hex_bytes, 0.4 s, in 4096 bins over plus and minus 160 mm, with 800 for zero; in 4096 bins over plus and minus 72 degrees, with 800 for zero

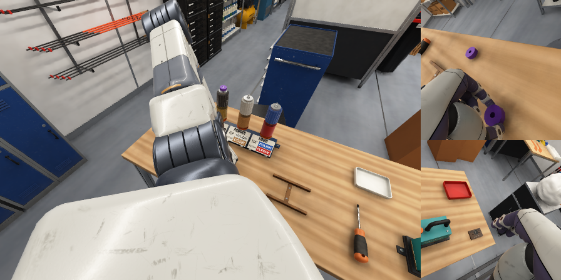R 576 194 -100, 0 100 0, 98 0 19, 96, tips 15 -12 123, 21 106 124, 4 106 125, -13 107 122, -28 104 102. L 51 630 363, 0 100 0, -52 0 86, 12, tips 15 -28 124, 15 -66 125, 7 -43 69, -10 -40 62, -21 -40 56. Base. Head 79 49. Camera 649, 0 76 65, 100 0 0

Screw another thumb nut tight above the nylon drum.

8008008008008008000008008008008008008008008008008008008008008008006BC8EC5937FF7FF745FFF8008008008008008008017FF7DD8027F57CE7F27ED7E9800800800800800
